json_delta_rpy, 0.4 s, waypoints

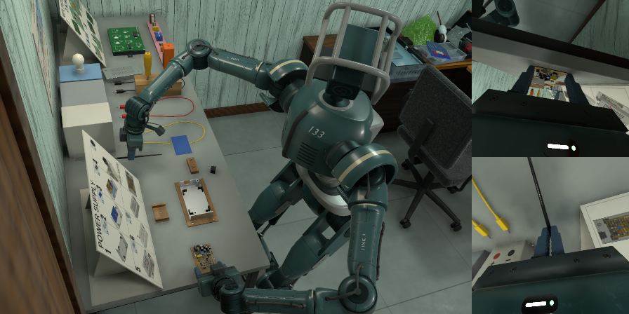R 552 -322 61, 14 -3 -99, 17 99 0, 6. L 456 159 16, -7 -78 -62, 100 -9 0, 61. Base. Camera 778 715 1129, -38 -60 -70, -90 42 12

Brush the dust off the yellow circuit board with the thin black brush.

{"right": {"position": {"x": -75.2, "y": 21.8, "z": 25.9}, "rotation": {"roll": 5.4, "pitch": 0.6, "yaw": -1.9}, "grip": 0.00}, "left": {"position": {"x": -0.1, "y": -0.2, "z": -0.3}, "rotation": {"roll": 0.1, "pitch": -0.1, "yaw": 0.0}, "grip": 0.46}, "base": {"forward": -0.1, "left": -0.1, "turn_left": 0.0}}
